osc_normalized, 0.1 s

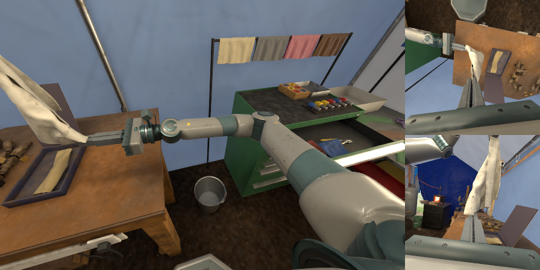R 515 247 297, 0 100 6, 100 0 3, 2. L 538 311 573, 31 -7 -95, -32 93 -17, 3. Base. Head -15 42. Camera 136 -20 593, 71 -19 -67, -26 -97 0

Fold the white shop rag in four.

[0.006, -0.007, 0.043, -0.092, -0.011, -0.003, 1.00, 0.001, 0.064, -0.007, -0.014, 0.000, -0.034, 0.91, 0.000, 0.000, 0.000, 0.000, 0.000]
